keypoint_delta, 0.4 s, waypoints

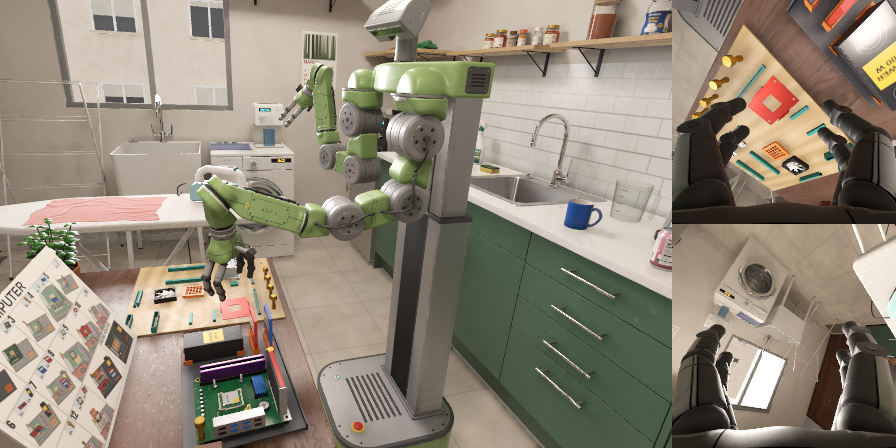R -167 144 1775, -44 62 65, -55 39 -74, 126, tips 18 -74 147, 18 74 147, -18 74 147, -18 -74 147. L -250 504 925, 2 98 22, -50 20 -84, 85, tips 19 51 147, 18 -51 147, -18 -51 147, -18 51 147. Base. Camera 1381, 1 34 94, 100 -4 0

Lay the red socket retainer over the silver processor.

R500500500t500500500i500500500m500500500r500500500 L494527569436484544526514466t500499500i500500500m500500500r500500500 B500500500
